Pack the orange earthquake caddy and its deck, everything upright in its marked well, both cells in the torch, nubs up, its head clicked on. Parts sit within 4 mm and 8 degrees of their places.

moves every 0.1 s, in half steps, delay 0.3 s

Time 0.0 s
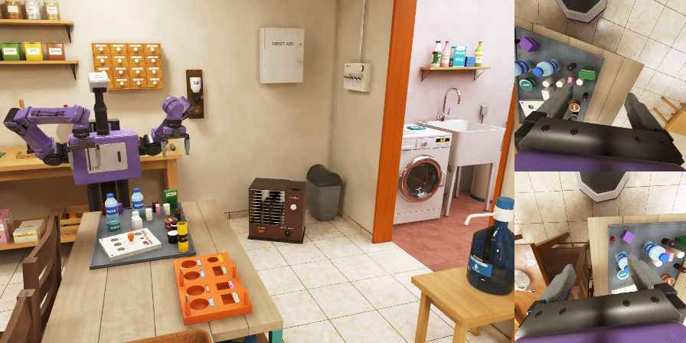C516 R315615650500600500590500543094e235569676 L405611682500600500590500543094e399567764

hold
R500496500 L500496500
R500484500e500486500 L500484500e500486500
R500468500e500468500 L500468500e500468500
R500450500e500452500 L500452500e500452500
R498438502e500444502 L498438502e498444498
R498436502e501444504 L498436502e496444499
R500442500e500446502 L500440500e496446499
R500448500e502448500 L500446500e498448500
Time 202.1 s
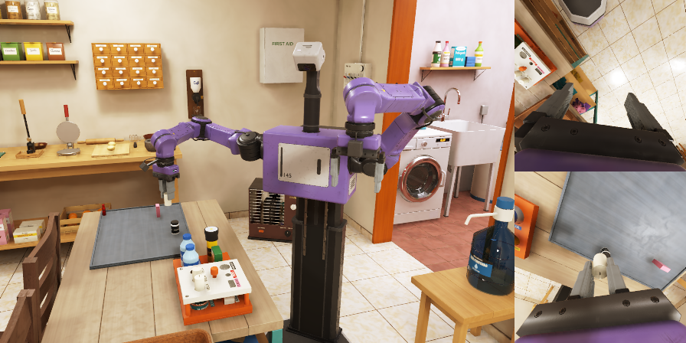C516 R414632597500600501417500555026e435578681 L560580479500600500590500457094e620536536

R549498368496486503500
R551500368494488503500
R553502370494488501500
R555500371494486501500
R555500371496486503500
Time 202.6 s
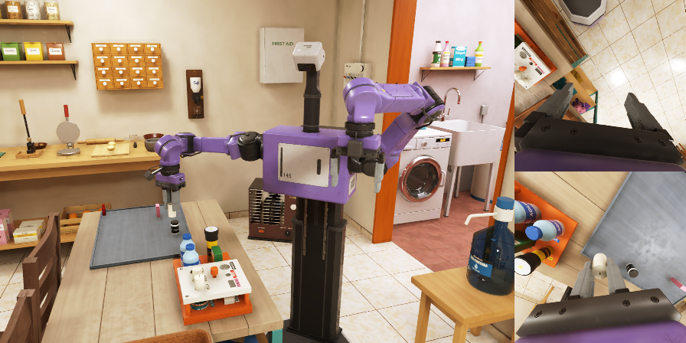C516 R424632569499600499412500547026e422590655 L560580479500600500590500457094e620536536

R555498371496486503500
R555500371494488503500
R555500373494486503500
R557500373494486503500e540506379
R558506375494486503500e549508384
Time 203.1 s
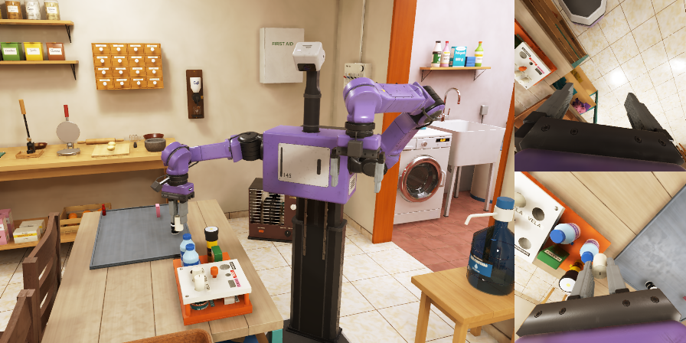C516 R436632542499600496408500538026e420597626 L560580479500600500590500457094e620536536

R558516377494488503500
R552538392494490503500
R541562418494492503500
R525572446494494503500
R511566474
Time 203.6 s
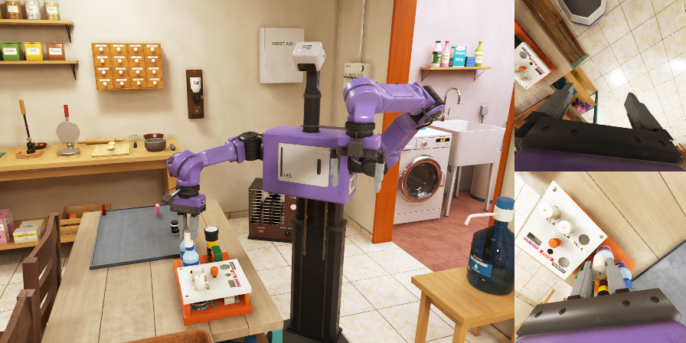C516 R449633515498600493404500530026e429598600 L560580479500600500590500457094e620536536

R501546492496498501500
R498526500
hold
hold
R500500500
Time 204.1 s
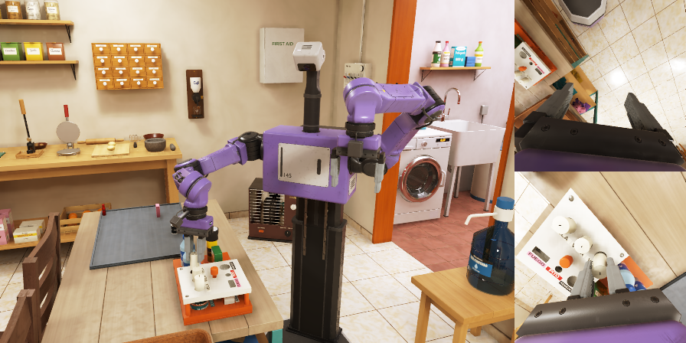C516 R453645506496599490404499526026e436604592 L560580479500600500590500457094e620536536

hold
R500500500
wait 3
R500504500
R500508502
R500510502
R500508502498500500500
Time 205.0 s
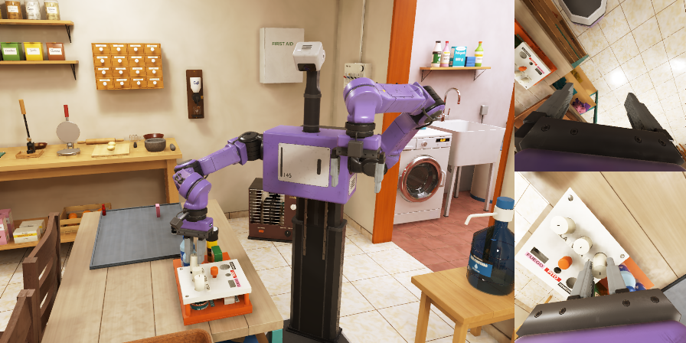C516 R453646506496599490403499526026e436604592 L560580479500600500590500457094e620536536

R501506504
R501504506500500500500
R501502504506500499500
R500502500512500496500
R500504498517500494500
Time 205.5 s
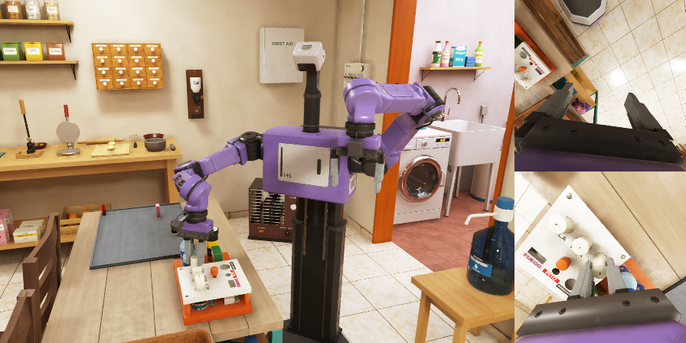C516 R453648506496599489403499526026e436606593 L560580479500600500590500457094e620536536

R499506496517500494500
R500512498
R500518498
R500522500502500500500
R500524500
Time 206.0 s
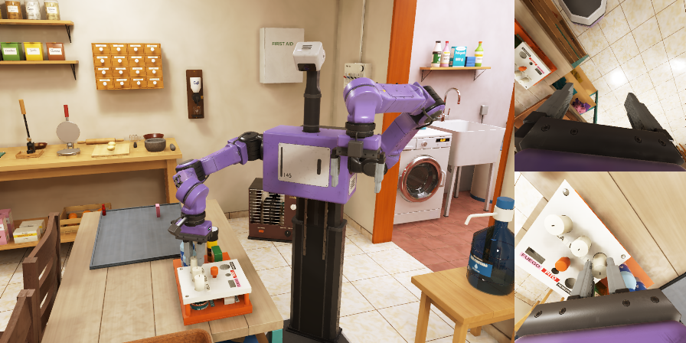C516 R453648506499600499403500526026e438603590 L560580479500600500590500457094e620536536

R500522500
R500516500
hold
hold
hold
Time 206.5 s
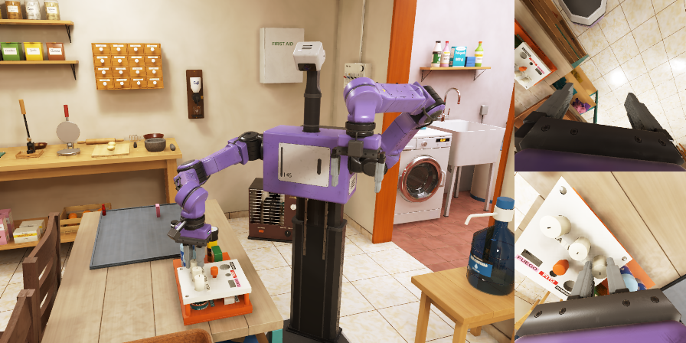C516 R453651506500600500403500526026e439604588 L560580479500600500590500457094e620536536

R500508500
R500502500502500500510
hold
R500500500500500500500
hold
R500492502
R500468502
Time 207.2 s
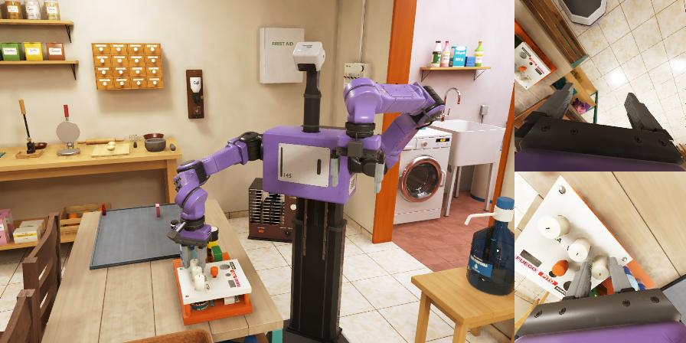C516 R453651506500600501403500526036e439604588 L560580479500600500590500457094e620536536

R499436504
R495400509500498500500e490452499
R491380519
R483378539500496500500
R476390560500494500495
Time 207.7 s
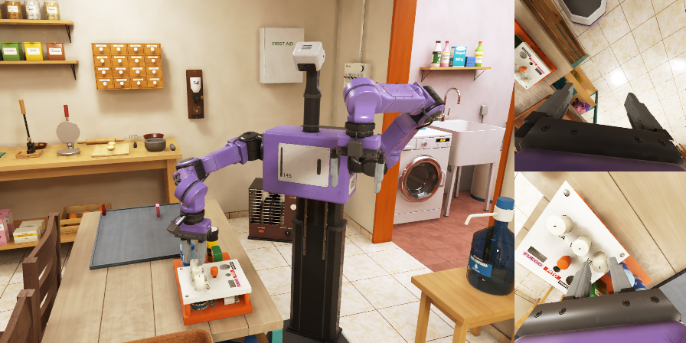C516 R453645506500600500403500526036e439601588 L560580479500600500590500457094e620536536

R463422586502490500500
R452454607502488500500
R446482622502486500500
R445494627502486500500
R445500629502484498500
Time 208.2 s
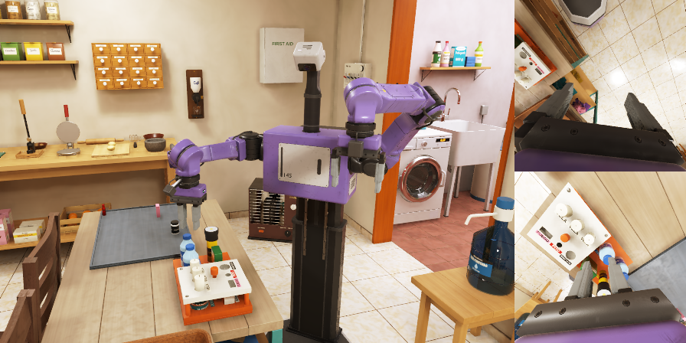C516 R448622517499600499402500522031e432590595 L560580479500600500590500457094e620536536

R447500628502484498500e467506628 Le500500500
R447502628502484500500
R447502628502486500500
R445502627502486500500
R445502629502486500500
